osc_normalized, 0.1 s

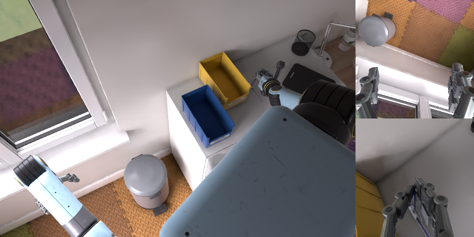R 331 -662 80, 63 -58 -51, -76 -58 -28, 2. L 501 242 171, 0 0 -100, 0 100 0, 104. Camera 33 167 1171, 33 -34 -88, -74 -68 -2

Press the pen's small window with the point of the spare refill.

[-0.006, -0.012, -0.007, 0.041, -0.018, -0.001, 1.00, 0.000, 0.000, 0.000, 0.000, 0.000, 0.000, -1.00]
